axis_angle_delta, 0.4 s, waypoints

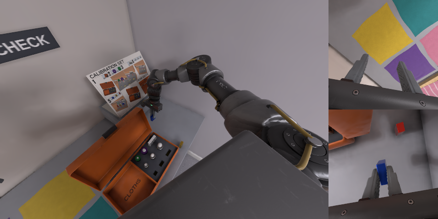R 585 -214 99, -8 19 -98, 92 40 0, 15. L 394 386 321, 0 0 -100, -88 48 0, 58. Base. Head -30 48. Camera 119 -39 709, 58 -33 -74, -50 -87 0

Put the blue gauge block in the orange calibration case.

right position: -15.2 -2.5 3.4; rotation: -0.04 0.22 0.97 2.5; gripper: 0.0
left position: -0.1 0.0 0.0
base: 0.0 0.0 0.0
